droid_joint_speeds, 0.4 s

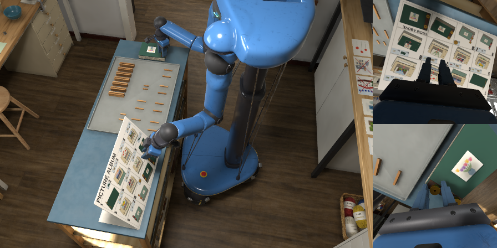R joints 24 -4 107 0 -103 116, 383 -353 55, 1 0 -100, 64 -77 0, 32. L joints 49 -6 133 23 -106 -39, 371 422 210, 50 0 -87, 0 100 0, 22. Torso joints 802. Base. Camera 155 1089 1510, 3 -54 -84, -100 -6 1

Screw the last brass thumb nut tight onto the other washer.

[0.00, -0.02, 0.02, 0.01, -0.01, -2.21, 0.66, 0.00, 0.00, 0.00, 0.00, 0.00, 0.00, 0.77, 0.000, 0.000, 0.000, 0.000]
